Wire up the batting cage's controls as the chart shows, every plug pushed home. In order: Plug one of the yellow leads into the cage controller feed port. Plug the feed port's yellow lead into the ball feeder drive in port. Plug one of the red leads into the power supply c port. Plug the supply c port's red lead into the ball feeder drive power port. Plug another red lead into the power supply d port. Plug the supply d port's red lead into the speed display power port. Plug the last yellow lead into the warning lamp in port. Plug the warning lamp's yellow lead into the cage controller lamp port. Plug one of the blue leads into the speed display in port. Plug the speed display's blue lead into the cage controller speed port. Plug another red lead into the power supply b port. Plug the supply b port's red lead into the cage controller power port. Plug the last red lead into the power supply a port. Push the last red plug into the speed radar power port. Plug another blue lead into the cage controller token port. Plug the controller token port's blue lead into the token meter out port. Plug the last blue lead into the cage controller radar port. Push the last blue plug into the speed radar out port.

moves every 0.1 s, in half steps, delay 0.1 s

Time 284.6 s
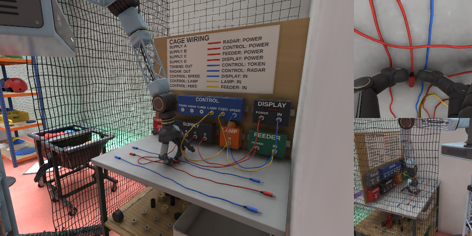C512 R498598457515599497558494581015t500480657i530625657m500518660r470622659e444423470

hold
Rt500499502
Rt500501501m500499500r500502498
Rt500504501m500495500
hold
Rt500504500m500495500r500503497
Rt500503500m500495500
Rt500503500m500495500
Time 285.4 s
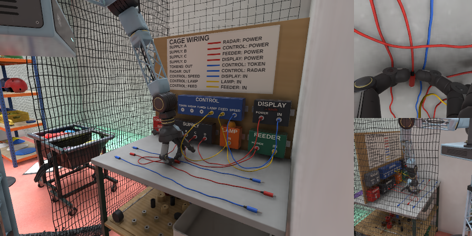C512 R498598457515599497558494581008t500483657i530625657m500514660r470621660e444423470

Rt500499500m500495500
Rt500503498i500498502m500493496r500503498
Rt500508496i500493506m500487492r500499501
Rt500512494i500493506m500482489r500494504
R498500499i500492506m500485491r500492506
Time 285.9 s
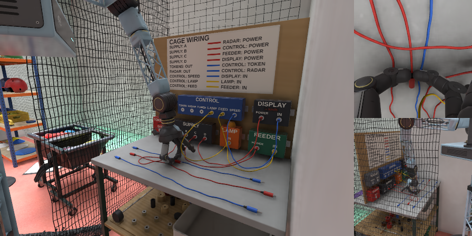C512 R498598457515599497558494581001t500485657i530622659m500509658r470622660e444423470

R489482503t500510495i500492506m500486493r500492506e487482500
R475460507t500508497i500492506m500489495r500492505e475460499
R468442509t500506498i500492505m500492497r500492505e475438494
R467438506t500504498i500492505m500495498r500492505e487430488
R479430508499492502500t500503498i500496502m500496498r500495503e498422480
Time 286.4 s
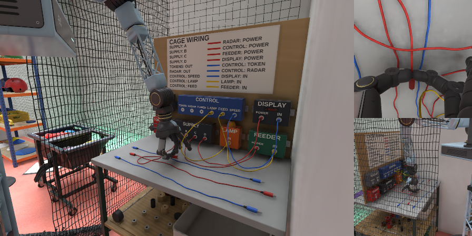C512 R494592458515599497558493581000t500486658i530610669m500508659r470608669e440416470

R493422508501484504500t500503499m500495498r500499500e510416474
R508414507502474507500t500504498i500501499m500494497r500502499e523412467
R521412507502466507500i500502499r500503498e526414464
R525422506500460506500t500505498m500492496r500503499e519428466
R522432509498460506500t500505497m500492495r500502499
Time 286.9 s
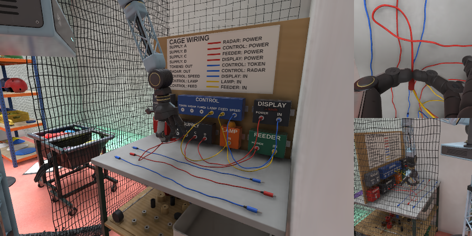C512 R493571460512599501543494590000t500487658i530606670m500508660r470606670e441395463

R526444512497460503500t500506497m500491495
R530452518497460503500m500490494
R531464520497460503500t500507496i500499500m500489494r500499500
R532470525497460501500
R531478527498460499500t500508496i500498501m500488493r500497501
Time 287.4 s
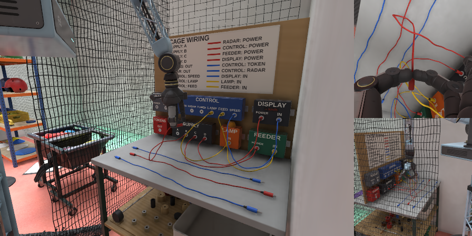C512 R500557464507600503508497600000t500487658i530607670m500508660r470608670e442385458

R531482527498460499500t500508495i500498501m500487492r500497502
R530488526498462499500t500509495i500497502m500486492r500497502
R530490526499462497500i500497502m500485491r500497502
R528492525499460497500t500510494i500497502r500497502
R528492525499460497500i500497502m500484490r500497502
